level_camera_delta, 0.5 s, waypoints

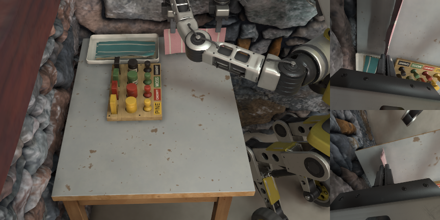R 209 870 1239, -1 100 0, 2 0 -100, 2. L 29 872 1238, 0 100 1, 2 1 -100, 2. Base. Camera 1004, 0 74 68, 100 0 0

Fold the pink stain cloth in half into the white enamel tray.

R500438492505500504498 L500438492505499505502 B500500500
